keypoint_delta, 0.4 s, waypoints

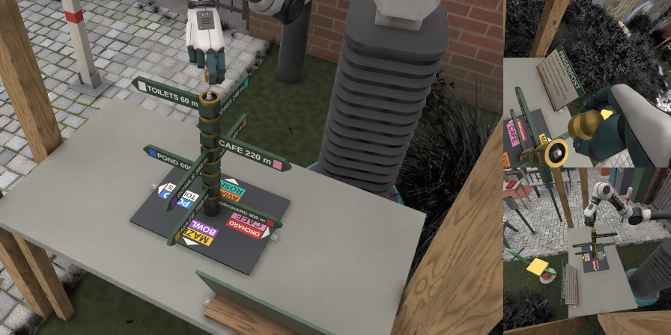R -55 647 884, 0 100 0, 19 0 -98, 35, tips 15 21 124, 24 71 125, 6 70 125, -10 43 56, -22 42 51. Base. Camera 1187, 3 73 68, 100 -4 0

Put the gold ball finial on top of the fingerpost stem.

R505496502501500487495500513t502521495i498489497m500490497r500499500l500500500 B512490477
